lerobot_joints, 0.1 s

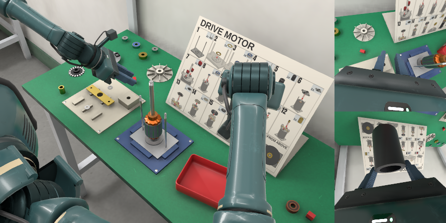R joints 126 72 -108 108 -84 60 13, 523 -304 1100, 62 28 -73, -41 91 0, 77. L joints 98 45 -112 122 -137 48 70, 500 91 916, 62 -34 -71, -48 -88 1, 26. Torso joints 348. Base. Camera 39 -546 1587, 48 49 -73, 72 -70 0
{"right_j1.pos": 125.6, "right_j2.pos": 72.3, "right_j3.pos": -107.7, "right_j4.pos": 108.3, "right_j5.pos": -84.0, "right_j6.pos": 59.8, "right_j7.pos": 13.4, "right_grip.pos": 70, "left_j1.pos": 98.4, "left_j2.pos": 45.4, "left_j3.pos": -111.7, "left_j4.pos": 121.7, "left_j5.pos": -137.1, "left_j6.pos": 48.3, "left_j7.pos": 70.2, "left_grip.pos": 24, "t1.pos": 347.9, "forward.pos": 0.0, "left.pos": 0.0, "turn_left.pos": 0.0}

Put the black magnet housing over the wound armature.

{"right_j1.pos": 126.9, "right_j2.pos": 70.6, "right_j3.pos": -103.3, "right_j4.pos": 112.7, "right_j5.pos": -78.2, "right_j6.pos": 61.2, "right_j7.pos": 10.9, "right_grip.pos": 62, "left_j1.pos": 98.4, "left_j2.pos": 45.5, "left_j3.pos": -111.7, "left_j4.pos": 121.9, "left_j5.pos": -137.3, "left_j6.pos": 48.3, "left_j7.pos": 70.3, "left_grip.pos": 24, "t1.pos": 348.4, "forward.pos": 0.1, "left.pos": 0.0, "turn_left.pos": 0.0}
